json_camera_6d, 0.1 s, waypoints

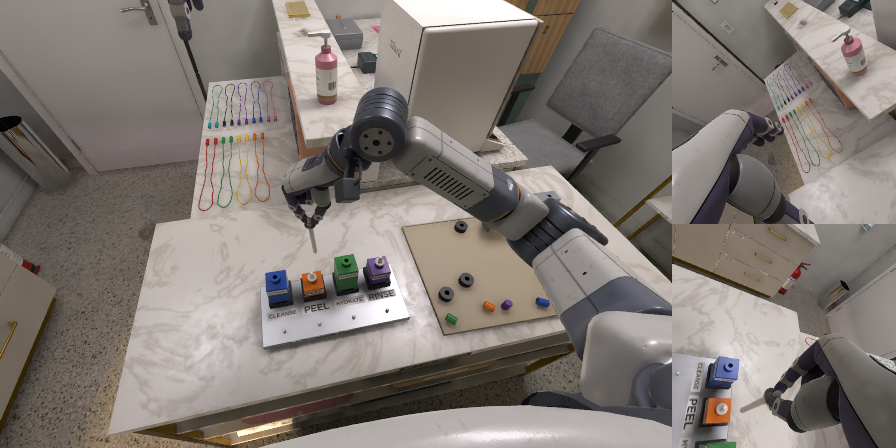R -49 -13 538, 0 63 78, -97 -19 16, 0, tips 15 37 124, 16 55 126, 7 45 64, -10 43 57, -22 41 52. L -195 -279 393, 0 63 77, 21 76 -62, 96, tips 15 12 123, 21 -106 124, 4 -106 125, -13 -107 122, -28 -104 102. Base. Camera 687, 0 -63 -77
{"right": {"position": [-0.049, -0.013, 0.538], "rotation": [-0.252, 0.751, -0.610, -0.968, -0.195, 0.160], "gripper": 0.000, "thumb": [0.015, 0.037, 0.124], "index": [0.016, 0.055, 0.126], "middle": [0.007, 0.045, 0.064], "ring": [-0.010, 0.043, 0.057], "little": [-0.022, 0.041, 0.052]}, "left": {"position": [-0.195, -0.279, 0.393], "rotation": [0.979, -0.158, 0.130, 0.205, 0.758, -0.619], "gripper": 0.096, "thumb": [0.015, 0.012, 0.123], "index": [0.021, -0.106, 0.124], "middle": [0.004, -0.106, 0.125], "ring": [-0.013, -0.107, 0.122], "little": [-0.028, -0.104, 0.102]}, "base": [0.000, 0.000, 0.000]}

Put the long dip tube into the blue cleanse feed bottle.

{"right": {"position": [-0.099, 0.003, 0.525], "rotation": [-0.243, 0.753, -0.612, -0.970, -0.192, 0.149], "gripper": 0.000, "thumb": [0.016, 0.043, 0.122], "index": [0.017, 0.049, 0.124], "middle": [0.007, 0.045, 0.064], "ring": [-0.011, 0.043, 0.057], "little": [-0.021, 0.040, 0.053]}, "left": {"position": [-0.195, -0.279, 0.393], "rotation": [0.979, -0.159, 0.130, 0.205, 0.758, -0.619], "gripper": 0.096, "thumb": [0.015, 0.012, 0.123], "index": [0.021, -0.106, 0.124], "middle": [0.004, -0.106, 0.125], "ring": [-0.013, -0.107, 0.122], "little": [-0.028, -0.104, 0.102]}, "base": [0.000, -0.001, 0.000]}
